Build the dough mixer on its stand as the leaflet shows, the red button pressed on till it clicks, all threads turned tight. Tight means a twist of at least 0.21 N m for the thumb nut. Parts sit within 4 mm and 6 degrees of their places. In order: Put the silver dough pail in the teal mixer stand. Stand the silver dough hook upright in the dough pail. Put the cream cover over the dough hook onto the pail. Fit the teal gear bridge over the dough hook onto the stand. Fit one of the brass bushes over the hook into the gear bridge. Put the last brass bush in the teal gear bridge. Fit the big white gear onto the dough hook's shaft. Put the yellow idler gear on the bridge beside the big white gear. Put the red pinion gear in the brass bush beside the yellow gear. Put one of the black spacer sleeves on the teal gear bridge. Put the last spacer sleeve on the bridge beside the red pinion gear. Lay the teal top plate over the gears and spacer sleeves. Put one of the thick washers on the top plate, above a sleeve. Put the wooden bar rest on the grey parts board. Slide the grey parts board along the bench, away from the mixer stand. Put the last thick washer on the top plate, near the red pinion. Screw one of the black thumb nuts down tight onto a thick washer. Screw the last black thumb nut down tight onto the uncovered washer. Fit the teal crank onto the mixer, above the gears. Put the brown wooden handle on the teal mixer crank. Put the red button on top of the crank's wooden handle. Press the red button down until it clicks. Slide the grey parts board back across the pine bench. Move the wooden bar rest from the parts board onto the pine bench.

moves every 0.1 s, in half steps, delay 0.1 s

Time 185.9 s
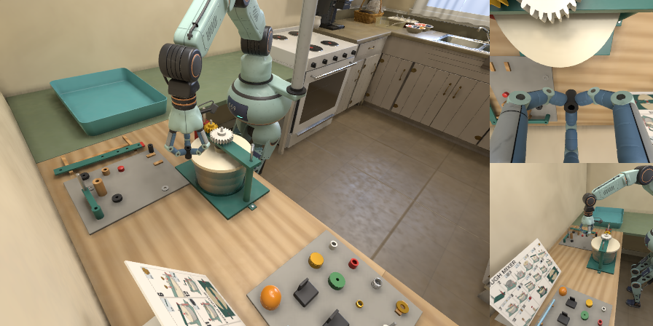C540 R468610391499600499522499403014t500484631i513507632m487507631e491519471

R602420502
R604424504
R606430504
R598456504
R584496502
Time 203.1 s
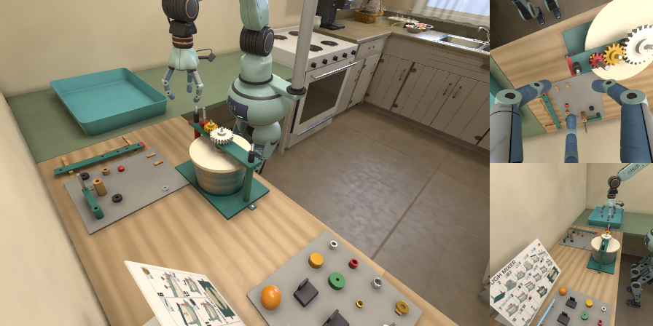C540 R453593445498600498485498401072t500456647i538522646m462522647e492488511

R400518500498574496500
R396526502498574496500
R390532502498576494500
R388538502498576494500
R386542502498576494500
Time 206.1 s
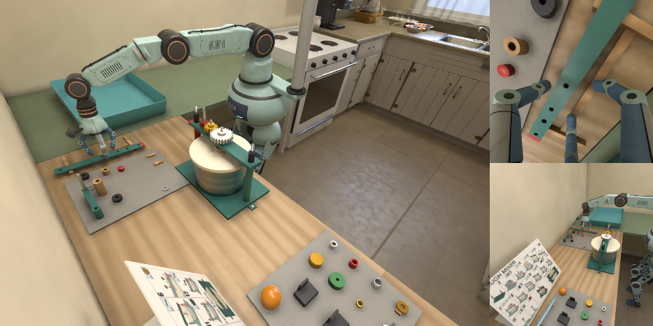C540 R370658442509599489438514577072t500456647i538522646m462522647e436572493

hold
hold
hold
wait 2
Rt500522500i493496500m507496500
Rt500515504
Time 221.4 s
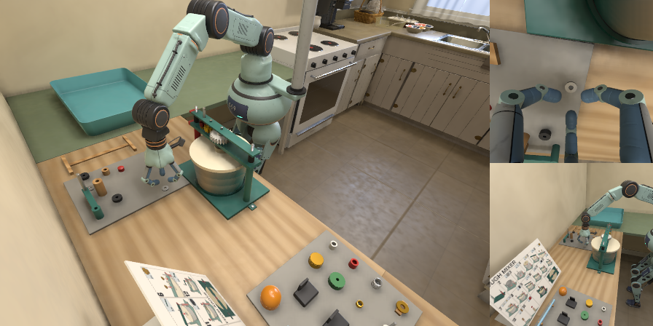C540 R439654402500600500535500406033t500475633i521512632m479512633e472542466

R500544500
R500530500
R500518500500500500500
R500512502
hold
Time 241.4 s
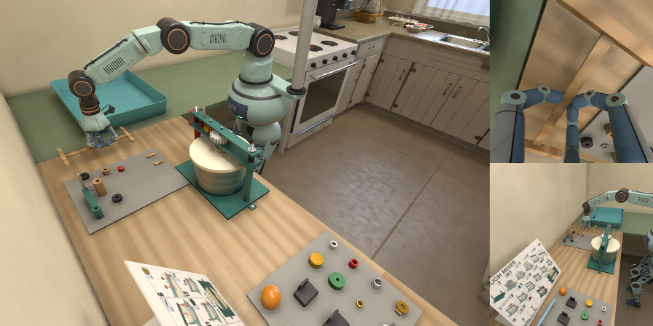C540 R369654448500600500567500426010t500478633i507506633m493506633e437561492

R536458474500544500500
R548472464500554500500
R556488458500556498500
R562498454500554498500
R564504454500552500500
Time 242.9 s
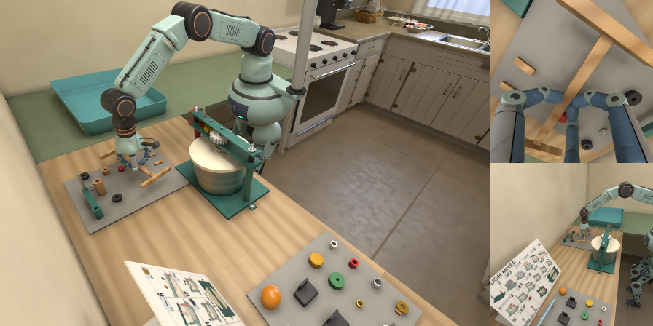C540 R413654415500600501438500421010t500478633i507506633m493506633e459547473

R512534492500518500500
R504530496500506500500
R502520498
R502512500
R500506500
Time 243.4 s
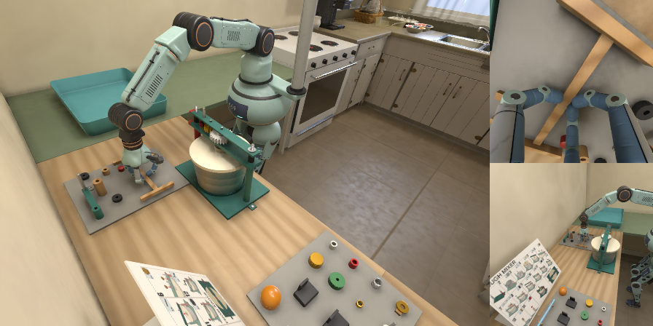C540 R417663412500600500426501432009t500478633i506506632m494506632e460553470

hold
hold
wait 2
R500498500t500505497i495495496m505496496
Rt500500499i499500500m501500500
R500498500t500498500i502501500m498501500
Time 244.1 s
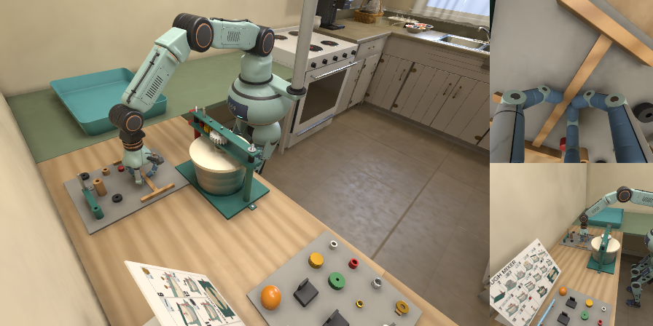C540 R417664412500600500426500432009t500478633i506506633m494506632e460553470

R500496500t500496500i504502500m496502500
R502484500500498500500t500490501i514507500m486507500
R502472496498492500500t500487505i523512505m476512505
R504466490496476498500t500478512i530516513m468517514
R506466482494458496500t500474512i526514512m472515513
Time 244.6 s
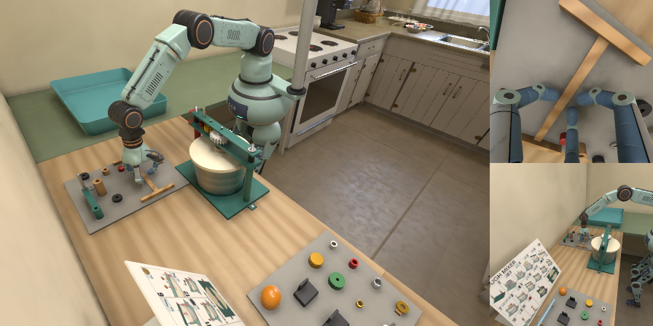C540 R417660412500600499428500430032t500469634i518511634m483511633e460550471

R510466472490442494500t500484508i519510508m481510508
R514464462488432494500t500494503
R516464456486428496500
R518466454484426496500
R518468454484426498500t500499499
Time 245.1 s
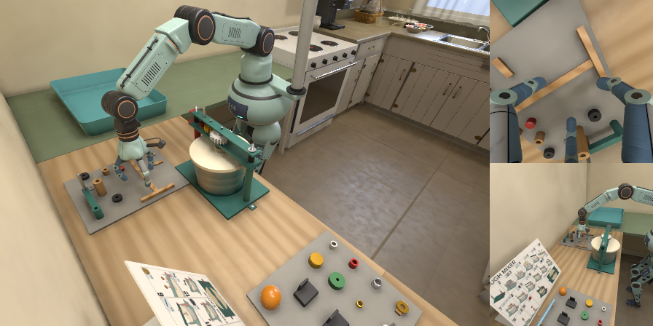C540 R421649402508599491482492402089t500448647i545526646m455526646e461549470

R516472454482428500500
R516476454480428500500t500499500
R516480456480430502500
R514492466480436504500
R510502476482446504500
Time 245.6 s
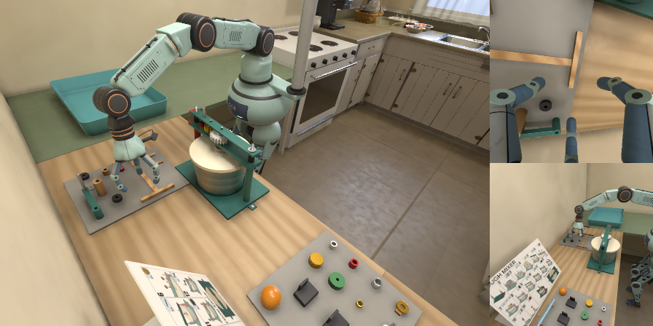C540 R425643391516597483542478412090t500447647i546526646m454526646e462553468

R504516486488466502500
R502524494494484500500
R500518498
hold
hold
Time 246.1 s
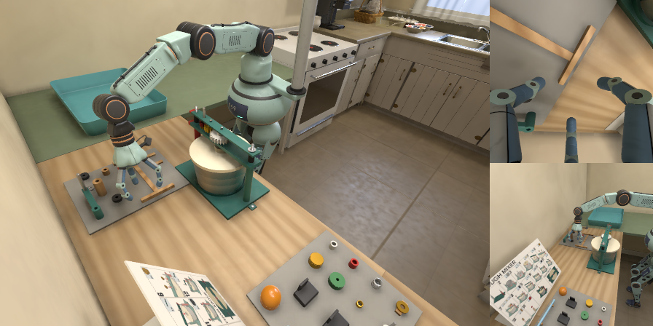C540 R427646387520596479565471430090t500447647i546526646m454526646e461559468

hold
hold
Rt500511500i506504500m494504500
Rt500504503
Rt500510500i506504500m494503500
Rt500516497i504502500m496502500
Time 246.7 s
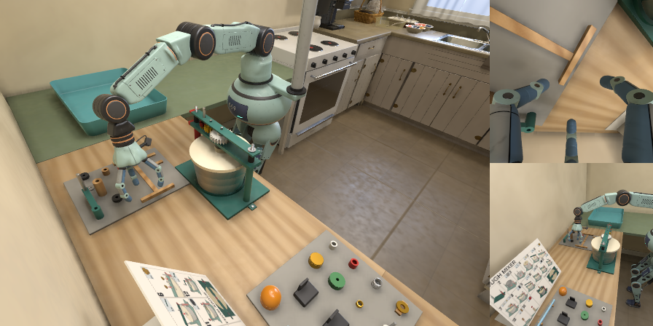C540 R427646387520596479565471429093t500453648i550529646m450529646e462559468

Rt500516497
Rt500515496
Rt500515495
Rt500514494
Rt500514493
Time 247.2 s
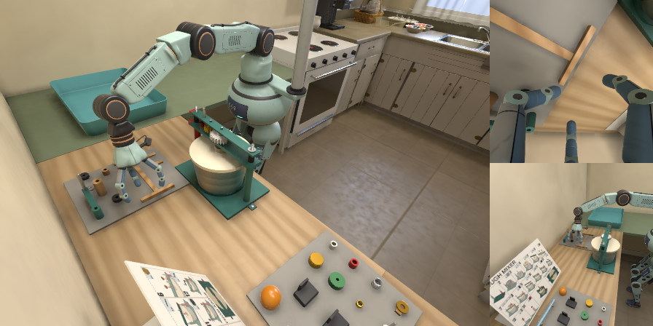C540 R427646387520596479565471429081t500476642i553531647m447531646e462559468

Rt500512494
Rt500510496
Rt500508497
R500502500t500508497
R500516498t500508497
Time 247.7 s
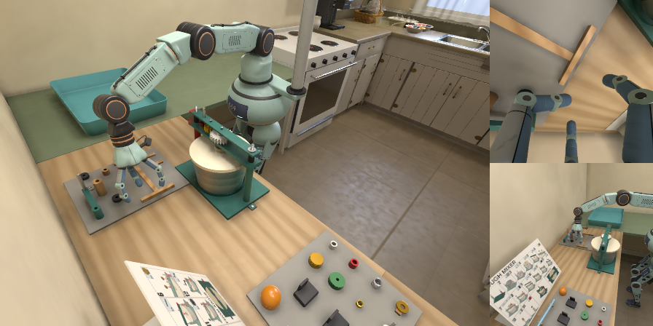C540 R427646387520596479565471429070t500494635i553531647m447531646e462559468

R500534498t500508497
R500554498500498500500t500508496
R500566500t500508496
R500560500t500508495
R500542500t500507495
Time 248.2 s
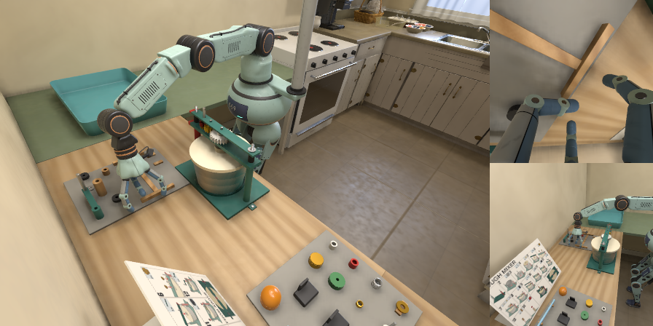C540 R427659387520596479565471430069t500505629i553531647m447531646e461568467

R500526500t500507495
R500516500t500507494
R500508500t500507495
Rt500507491
Rt500507491
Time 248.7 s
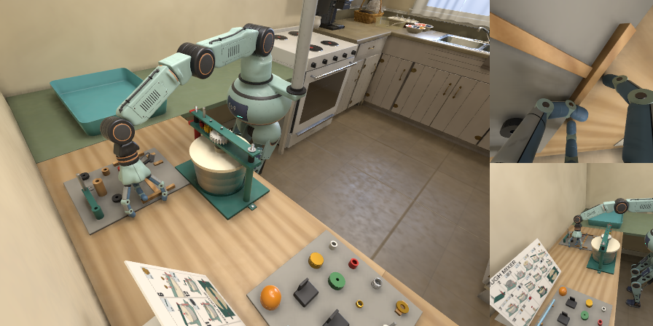C540 R427663387520596479565471430077t500518619i553531647m447531646e461574467

Rt500506493
Rt500504495
Rt500502498
R498500500
R496500504
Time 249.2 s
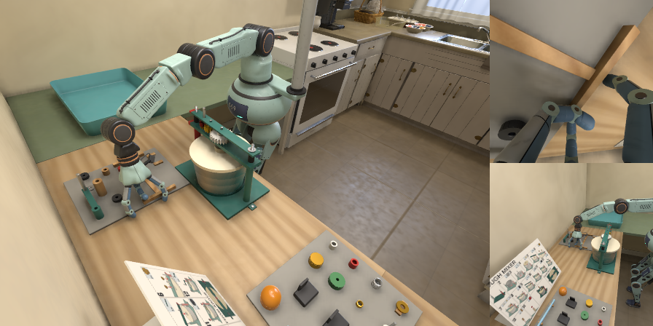C540 R427664387520596479565471430082t500525610i553531647m447531646e461574467

R492500508498502500500
R490498510
R488498512
R484500518
R478502524
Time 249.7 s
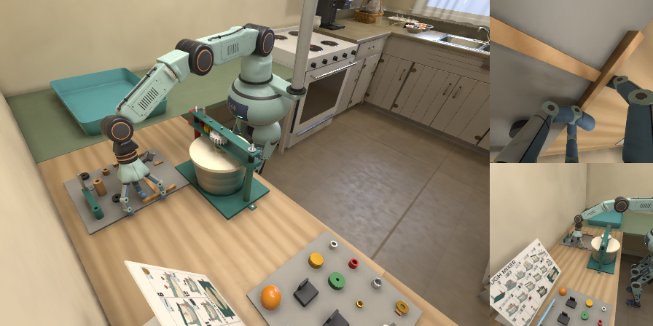C540 R425664389520595478565470430084t500525610i553533646m447533646e460571468

R472502530i500495500m500495501
R466502534i500492501m500492501
R460504540i498491501m502491502
R460504542i497491501
R458504544i497491501m503491501
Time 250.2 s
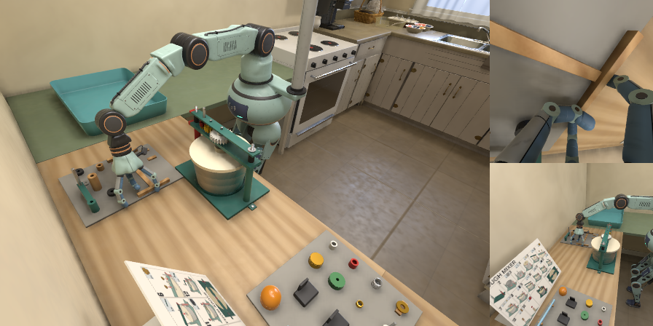C540 R416663397520595477565470430084t500525610i554531646m447533647e455568471

R456504546502500502500
R458506546
R460506544
R464506538502500500500
R470506530
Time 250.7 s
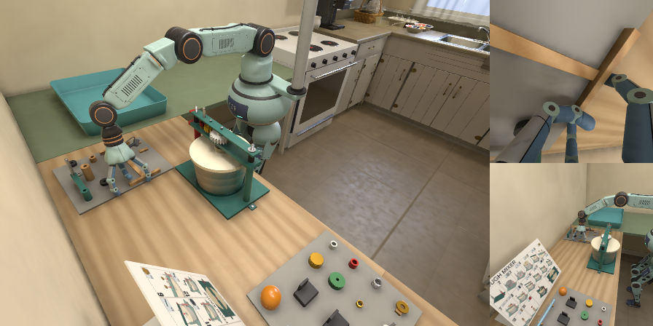C540 R406663408520595477565470430082t500525610i554528647m447531647e449565477

R478506522502500502500
R486506516
hold
hold
hold
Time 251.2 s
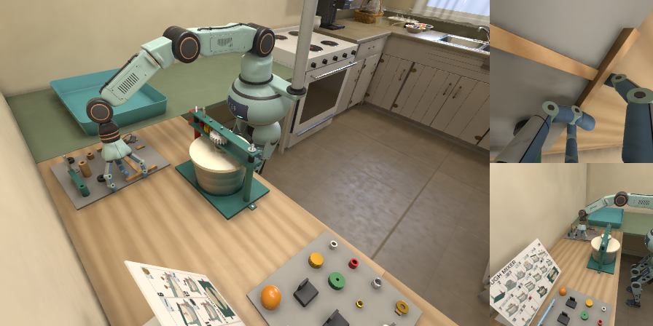C540 R403663412520595478565470430082t500525610i554528647m447531647e447565479

hold
hold
R498504500
R502498498
R502484498
R502464498i500506499m500501499
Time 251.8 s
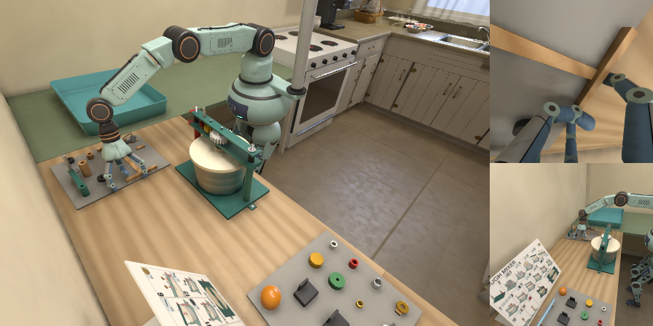C540 R403662411520595478565470430080t500525610i553525647m447529647e447565479

R500442500m498505498
R498436502i501507499m498505499
R498458502i501502500
hold
Ri500499500
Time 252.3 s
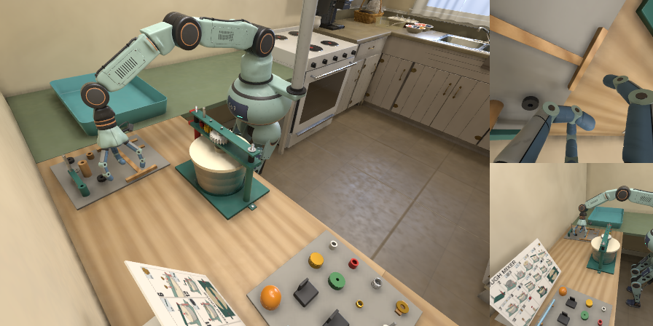C540 R403650412519596478565471430083t500525610i553532646m447531646e448555480

R500500500
R502498500
R502496498
R502496496498500498500
hold
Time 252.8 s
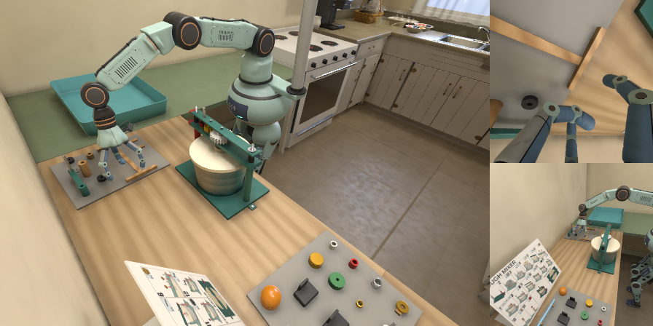C540 R403649411520595478565470430083t500525610i553531646m447531646e448555480

hold
R500484502t500496504i494496499m506496499
R500470504502502500500t500471524i486492500m515491500
R500468506504518498500t500432536i497498500m504498500
R500472508508536494500t500431530
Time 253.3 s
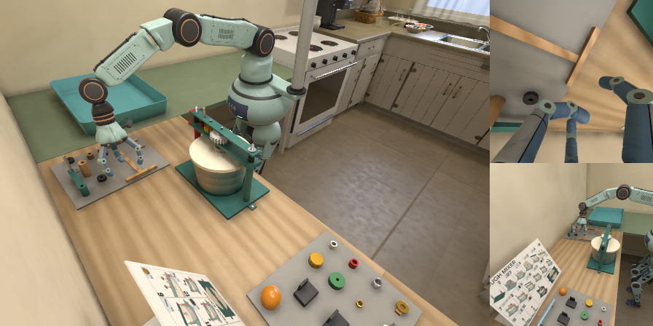C540 R403644412519595478561470426053t500499633i544525646m456525646e449550481

R500476514512554490500t500452514
R500480518516566488500t500475501
R500484522516570490500
R500488524516572490500t500492498
R500488526514572488500
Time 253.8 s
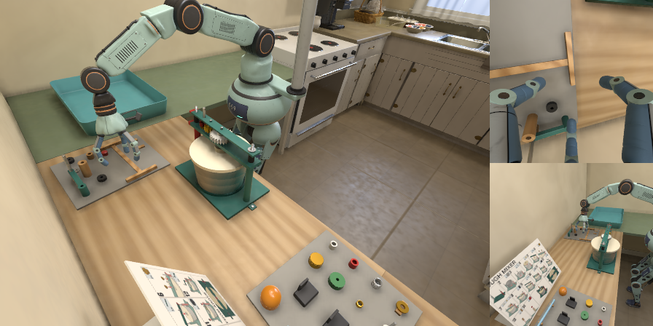C540 R403640416516597479512477403095t500446647i549528646m452528646e450543482

R500490528514572488500t500498500
R500492530514572490500
R500492530512574492500
R500492530512574492500
R500492532512572490500
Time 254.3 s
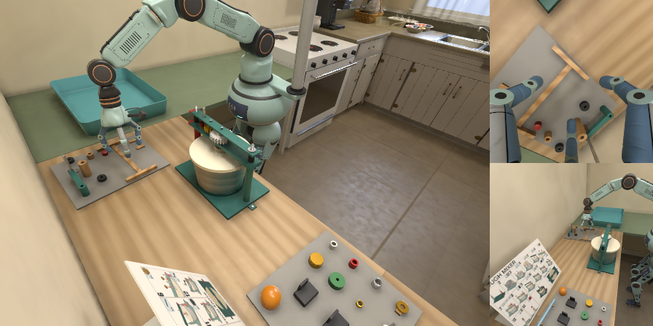C540 R403637424512598481444491417097t500443646i549528646m452528646e452534486

R500494532510572490500
R500496534510574490500
R500496534510572492500
R500496532510572492500
R500496534508574492500
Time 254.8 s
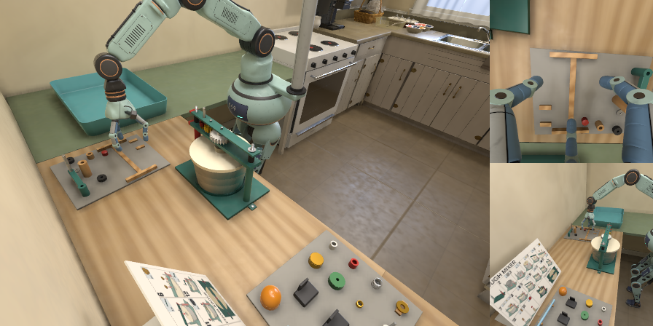C540 R403636434508598484404503472097t500443646i549528646m452528646e453527490

R500496534508574494500
R500496534508574494500
R500498534506574494500
R500498534506572494500
R500498534506574494500
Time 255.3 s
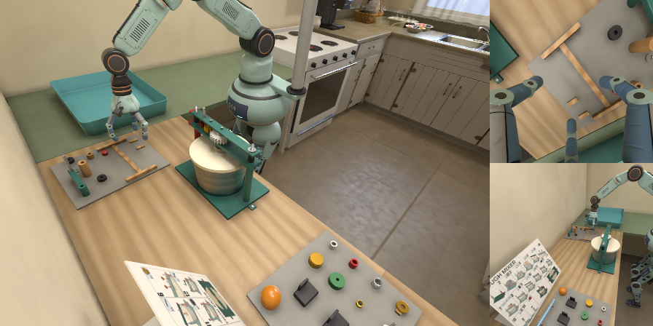C540 R403635443504599486409509541097t500443646i549528646m452528646e454521494

R500500532504574494500
R500500532504574496500
R500500532504574496500
R500502530502574496500
R500504528502574496500
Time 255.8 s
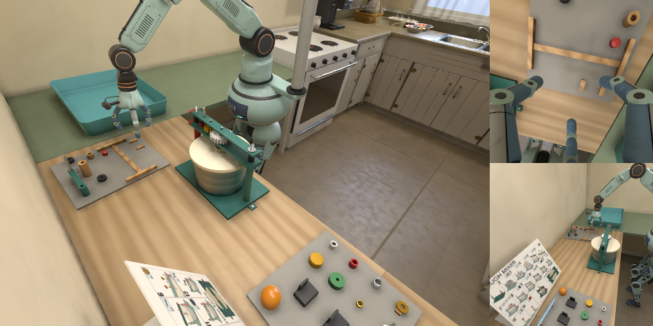C540 R403635452500599489459510590097t500443646i549528646m452528646e456516498

R500502528502574496500
R500504528502574496500
R500506524500574498500
R500510522500574498500
R500514520498572498500
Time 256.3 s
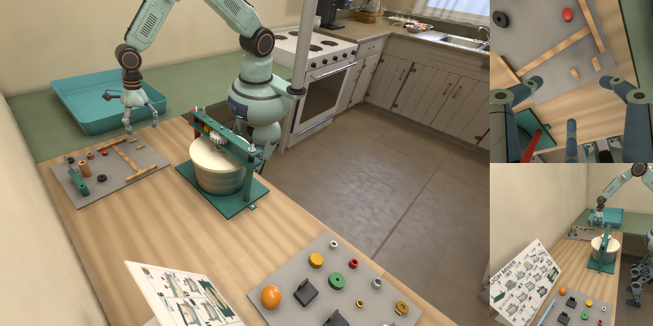C540 R403636459495599491528510596097t500443646i549528646m452528646e456514500

R500520516498566498500
R500524512498554498500
R500532508500530500500
R500534504500510500500
R500522502
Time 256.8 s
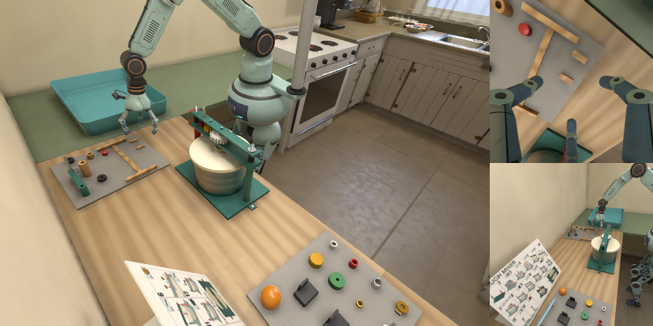C540 R403643463493599493567510573097t500443646i549528646m452528646e455515500

hold
hold
hold
hold
R504516496502502500500t500503500i497498500m503498500
R508534494502504500500t500508500i491495500m509494500
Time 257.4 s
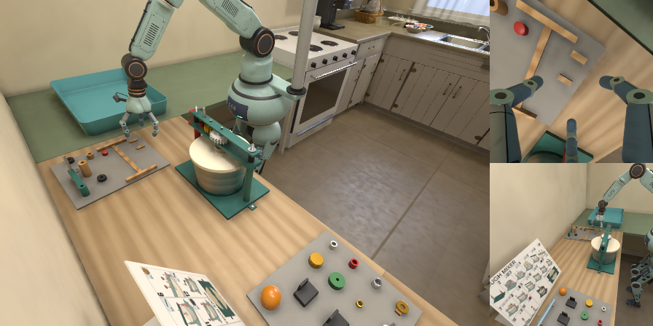C540 R402645463493599492568510573097t500443646i549528646m452528646e454517499

R508552494t500503500i496498500m504497500
R504560498t500508500i490494500m510494500
R500554500t500499500i502501500m497502500
R500538500
R500524500i505503500
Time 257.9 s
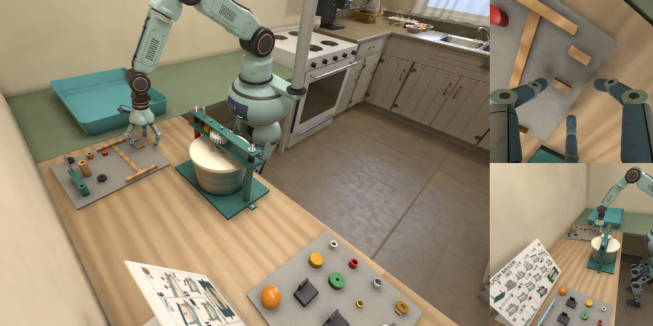C540 R404658462493600493569509572079t500451646i540523646m460523646e450525495

R500514500
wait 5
Rm500500501
R500502500
hold
hold
Rt500510500i495497500
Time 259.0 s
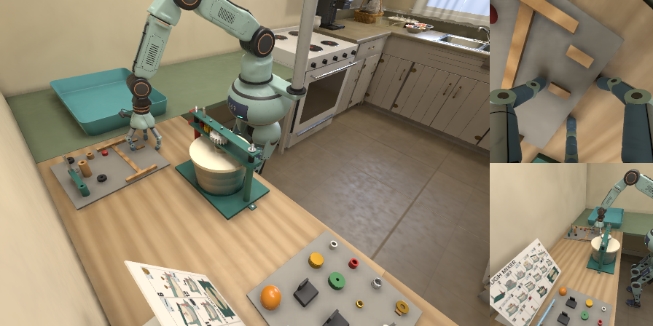C540 R404661462493600493569510572088t500448646i545526646m455526647e449528494

Rt500504503
Rt500504502i496498500m508495499
Rt500504502
Rt500504502m508495499
Rm501499500
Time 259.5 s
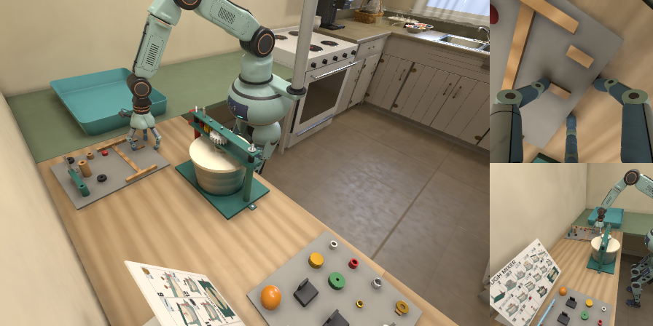C540 R404661462493599493569510572077t500454649i541524646m461523646e449528495

Rm498501501
Rm495502501
Rm494502501
hold
Rt500503500m499500500
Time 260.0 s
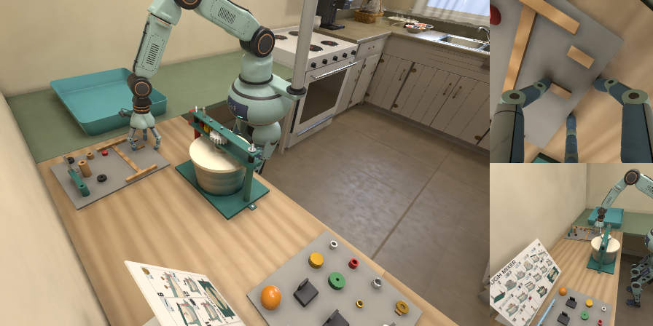C540 R404661462492599492569511572078t500455650i541524646m457524647e449527495

Rm502499499
R502506502
R508506508
R516506516m501500500
R528506526
R538504536t500507500
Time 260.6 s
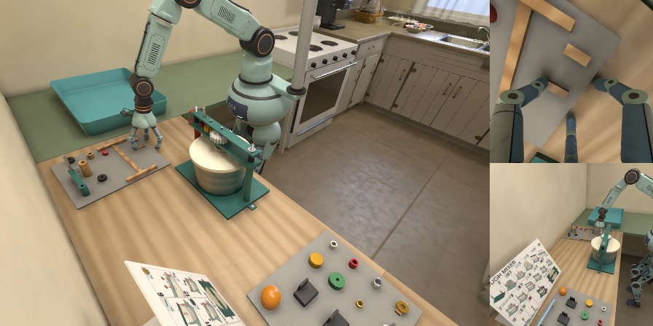C540 R405661464492599492569511572080t500451650i541524646m459523646e449527495

R548504544
R552504548
R556504552
R556502552
R550502546
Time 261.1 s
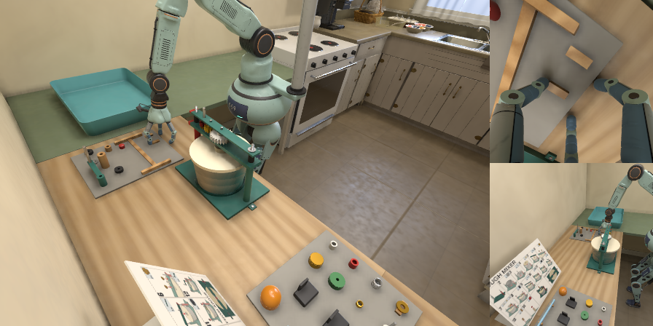C540 R418661476492599492569511572079t500452651i541524646m459524646e452520498

R540502538
R530502530
R522504522
R512504512
Rt500505500
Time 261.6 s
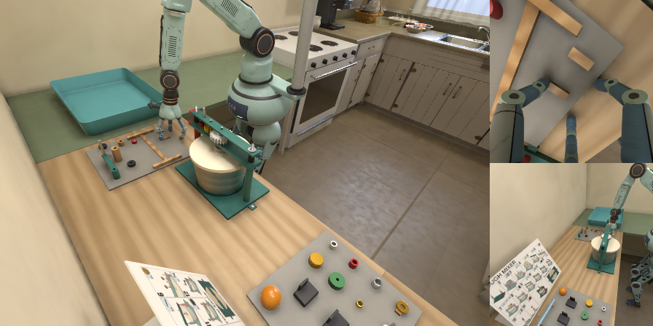C540 R426661483492599493569511572079t500453651i541524646m459524646e453516501

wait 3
Rt500491495i507504500m493504500
Rt500489494
R502502502t500489494i506503500
Rt500496498
Rt500501501
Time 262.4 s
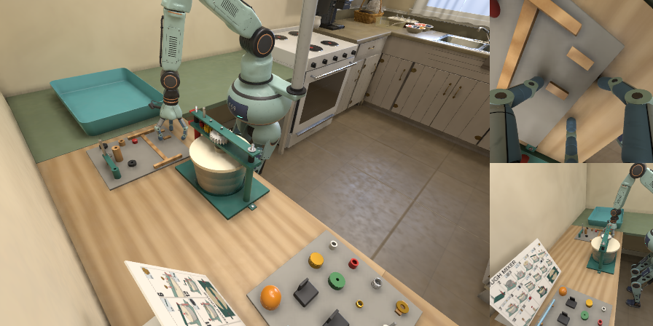C540 R427661483493599493569510572094t500443645i547527647m453527647e453516501

R500496500t500503502
R500488500
R500480500
R500470500
R500462500
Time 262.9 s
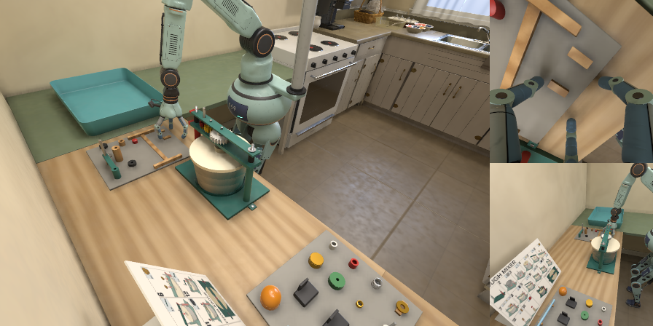C540 R427659483493599493569510572094t500445647i547527646m452527646e455514502

R500468500
R500484500
hold
hold
hold
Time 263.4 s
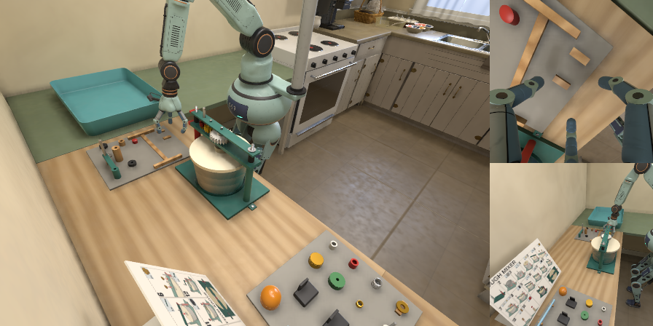C540 R427653484493600493569510572094t500445647i547527646m452527646e458509504

R498484498t500511500i489494498m511494499
R496466496498498502500
R494454496500486502500t500511499i489494496m511494497
R490450494504472502500t500510493i488493488m510494491
R484456488504450502500t500511488i490494488m511494487
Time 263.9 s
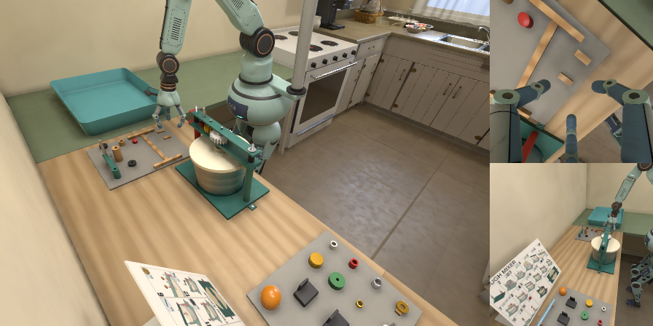C540 R426645483492599493563511577069t500456646i536521643m463521645e461505506

R482466484506432502500t500510488i496498494m504498494
R478472482508426504500t500503495i498499496m503498494
R474478480506426504500
R472482478506424504500t500499501i499499498m502499497
R470484478506424504500t500501498
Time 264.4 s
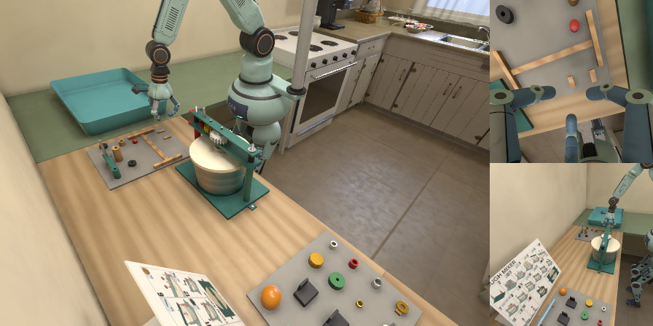C540 R420636478493600494504506600049t500466636i528516633m472516633e465502508

R468484476506426502500t500502499i498499500m502499500
R466486474506424502500t500504499i495497498m505497498
R466488474506424502500t500502498i500500501m499500500
R466490474504424502500t500501498i501501500m499501500
R466490472504424502500
